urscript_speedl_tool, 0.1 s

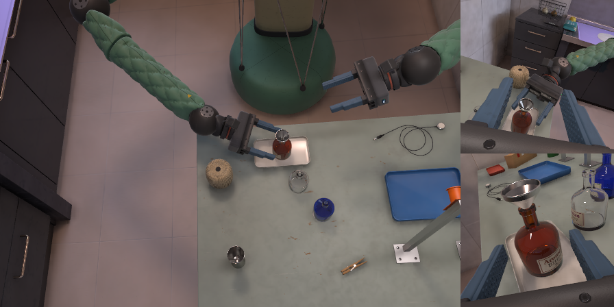R 27 1147 544, 93 27 -26, -27 1 -96, 73. L 164 934 563, -95 26 -19, -19 1 98, 56. Camera 1998, -8 91 41, 100 9 0

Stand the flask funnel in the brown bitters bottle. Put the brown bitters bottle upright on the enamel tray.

speedl(in_tool([0.063, 0.003, -0.195, 0.00, 0.00, 0.00]), a=5) # right
rq_move(86) # right
speedl(in_tool([0.000, 0.000, 0.000, 0.00, 0.00, 0.00]), a=5) # left
rq_move(125) # left
